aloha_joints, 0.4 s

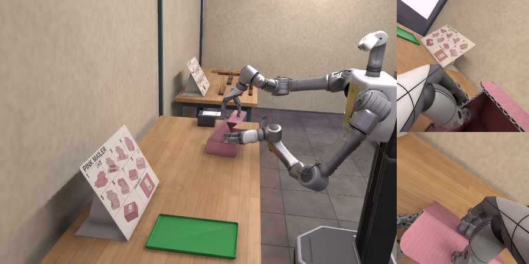R joints 71 31 -53 98 52 -100 72, 690 -39 198, -20 1 -98, 98 -6 -20, 39, tips 14 23 134, 24 77 136, 6 78 136, -12 78 131. L joints 28 13 -50 95 -49 -79 154, 695 59 117, 91 -32 -26, -36 -93 -8, 2, tips 17 -41 134, 25 -60 137, 7 -58 136, -11 -49 129. Torso joints 687. Base. Camera 486 1757 784, 20 -91 -36, -97 -22 3
[0.486, 0.227, -0.866, 1.659, -0.848, -1.379, 2.690, 0.02, 0.017, -0.041, 0.134, 0.025, -0.060, 0.137, 0.007, -0.058, 0.136, -0.011, -0.049, 0.129, 1.231, 0.534, -0.918, 1.716, 0.907, -1.754, 1.264, 0.37, 0.014, 0.023, 0.134, 0.024, 0.077, 0.136, 0.006, 0.078, 0.136, -0.012, 0.078, 0.131, 0.687, 0.000, 0.000, 0.000]

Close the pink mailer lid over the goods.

[0.477, 0.228, -0.870, 1.676, -0.851, -1.385, 2.680, 0.13, 0.015, -0.034, 0.134, 0.025, -0.068, 0.137, 0.007, -0.067, 0.136, -0.011, -0.057, 0.130, 1.227, 0.535, -0.918, 1.721, 0.903, -1.752, 1.267, 0.37, 0.014, 0.024, 0.135, 0.024, 0.078, 0.136, 0.006, 0.078, 0.135, -0.012, 0.078, 0.131, 0.687, 0.000, 0.000, 0.000]
